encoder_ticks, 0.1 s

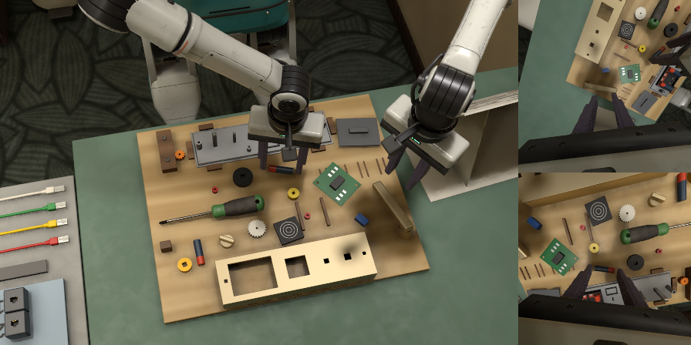R joints 114 -6 -128 85 -57 56 93, 429 45 840, 0 0 -100, -35 -94 0, 59. L joints 108 36 -107 78 -75 87 -16, 544 231 949, 0 0 -100, -83 -56 0, 34. Torso joints 321. Base. Camera 957 -140 1904, -43 12 -89, 21 98 3
3345,1977,588,3015,1402,2681,3101,59,3272,2456,830,2936,1200,3036,1860,34,321,0,0,2048

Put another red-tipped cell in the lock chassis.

3338,1974,583,3013,1397,2674,3103,59,3272,2456,830,2936,1200,3036,1860,34,321,0,0,2048
